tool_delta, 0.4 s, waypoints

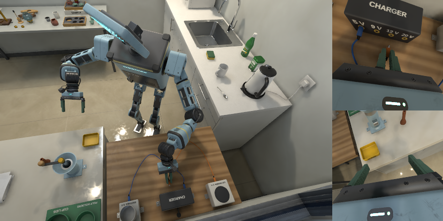R -535 891 580, -1 70 -71, -100 -1 1, 110. L 88 1004 187, 13 76 -63, -98 -1 -22, 11. Base. Camera 1044, 6 82 56, 100 -7 0

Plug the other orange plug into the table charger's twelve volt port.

R500500500 L522502519499500501489 B500500500
